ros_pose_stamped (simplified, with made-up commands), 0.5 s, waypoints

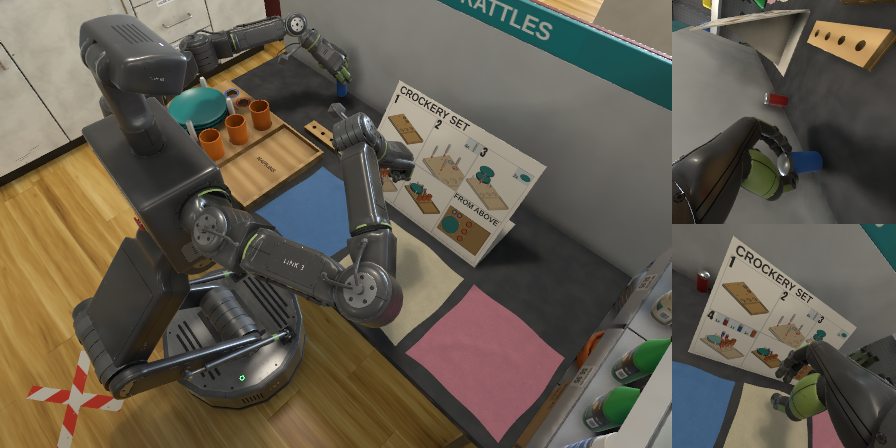R 414 -287 1019, 0 1 -100, 98 -18 0, 21, tips 15 29 124, 24 65 125, 7 65 125, -10 40 66, -21 39 59. L 692 205 881, 51 3 -86, -7 100 -1, 29, tips 15 -25 124, 23 -68 125, 6 -69 125, -10 -42 58, -22 -41 53. Base. Camera -82 -699 1753, 37 44 -82, 77 -64 0
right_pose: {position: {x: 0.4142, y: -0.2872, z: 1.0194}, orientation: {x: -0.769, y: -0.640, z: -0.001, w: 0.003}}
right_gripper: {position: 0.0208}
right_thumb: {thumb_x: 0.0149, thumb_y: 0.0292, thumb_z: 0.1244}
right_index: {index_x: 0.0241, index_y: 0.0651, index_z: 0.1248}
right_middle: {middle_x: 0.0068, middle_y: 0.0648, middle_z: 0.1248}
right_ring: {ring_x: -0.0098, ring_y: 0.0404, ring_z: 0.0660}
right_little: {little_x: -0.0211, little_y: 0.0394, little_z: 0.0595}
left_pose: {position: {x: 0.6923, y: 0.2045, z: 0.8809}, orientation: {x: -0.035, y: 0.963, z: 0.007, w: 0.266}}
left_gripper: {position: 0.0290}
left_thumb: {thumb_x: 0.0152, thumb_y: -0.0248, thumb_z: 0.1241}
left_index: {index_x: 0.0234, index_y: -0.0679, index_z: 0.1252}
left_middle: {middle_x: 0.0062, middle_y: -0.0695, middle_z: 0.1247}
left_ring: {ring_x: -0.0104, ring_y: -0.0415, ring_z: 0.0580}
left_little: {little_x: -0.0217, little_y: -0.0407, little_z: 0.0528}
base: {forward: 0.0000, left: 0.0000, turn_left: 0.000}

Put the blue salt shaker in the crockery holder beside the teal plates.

right_gripper: {position: 0.0207}
right_thumb: {thumb_x: 0.0150, thumb_y: 0.0292, thumb_z: 0.1245}
right_index: {index_x: 0.0241, index_y: 0.0650, index_z: 0.1248}
right_middle: {middle_x: 0.0068, middle_y: 0.0655, middle_z: 0.1241}
right_ring: {ring_x: -0.0098, ring_y: 0.0400, ring_z: 0.0654}
right_little: {little_x: -0.0209, little_y: 0.0394, little_z: 0.0596}
left_pose: {position: {x: 0.6747, y: 0.2172, z: 0.9031}, orientation: {x: -0.035, y: 0.963, z: 0.007, w: 0.266}}
left_gripper: {position: 0.0140}
left_thumb: {thumb_x: 0.0153, thumb_y: -0.0298, thumb_z: 0.1232}
left_index: {index_x: 0.0237, index_y: -0.0658, index_z: 0.1242}
left_middle: {middle_x: 0.0061, middle_y: -0.0670, middle_z: 0.1242}
left_ring: {ring_x: -0.0106, ring_y: -0.0417, ring_z: 0.0577}
left_little: {little_x: -0.0208, little_y: -0.0399, little_z: 0.0537}
base: {forward: 0.0000, left: 0.0003, turn_left: 0.000}
